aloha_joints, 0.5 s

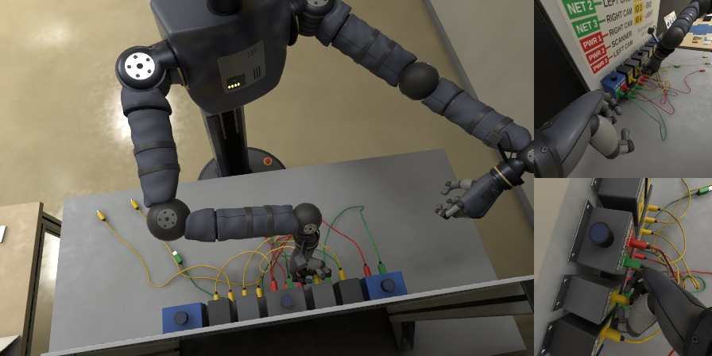R joints 71 20 -90 86 45 -81 -158, 632 -58 161, 72 34 -60, -22 -71 -67, 16, tips 17 25 107, 17 69 108, 6 44 75, -10 40 69, -21 39 60. L joints 73 30 -35 34 89 -103 -47, 620 291 297, -40 -25 -88, -52 86 0, 16, tips 17 -25 106, 17 -69 107, 7 -44 74, -10 -40 66, -22 -40 59. Torso joints 853. Base. Camera 666 -243 1108, -35 21 -91, 49 87 1
[1.267, 0.524, -0.616, 0.598, 1.560, -1.802, -0.821, 0.17, 0.017, -0.025, 0.106, 0.017, -0.069, 0.107, 0.007, -0.044, 0.074, -0.010, -0.040, 0.066, -0.022, -0.040, 0.059, 1.240, 0.344, -1.575, 1.500, 0.777, -1.422, -2.757, 0.17, 0.017, 0.025, 0.107, 0.017, 0.069, 0.108, 0.006, 0.044, 0.075, -0.010, 0.040, 0.069, -0.021, 0.039, 0.060, 0.853, 0.000, 0.000, 0.000]

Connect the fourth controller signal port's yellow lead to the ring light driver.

[1.271, 0.521, -0.618, 0.588, 1.559, -1.802, -0.826, 0.17, 0.017, -0.025, 0.106, 0.017, -0.068, 0.107, 0.007, -0.044, 0.074, -0.010, -0.040, 0.066, -0.021, -0.040, 0.058, 1.271, 0.465, -1.536, 1.815, 0.844, -1.646, -2.579, 0.17, 0.017, 0.025, 0.107, 0.017, 0.069, 0.108, 0.006, 0.044, 0.074, -0.010, 0.040, 0.067, -0.022, 0.039, 0.059, 0.853, 0.000, 0.000, 0.000]
